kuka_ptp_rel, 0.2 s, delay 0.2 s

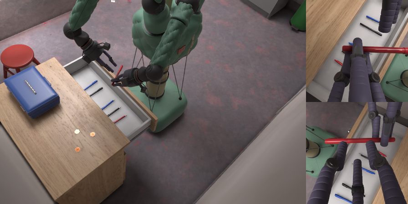R joints 101 -14 53 89 38 72 -7, 108 -508 984, 62 36 -70, 74 -57 36, 33. L joints -62 85 10 42 44 65 -77, 166 -531 950, -64 -37 -67, -72 58 37, 14. Torso joints 263. Camera 749 -964 1931, -33 43 -84, 67 73 11

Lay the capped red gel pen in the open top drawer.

R: PTP_REL {A1 -1.15, A2 0.22, A3 0.85, A4 0.47, A5 0.87, A6 -1.74, A7 -0.35}
L: GRIP(0.4)
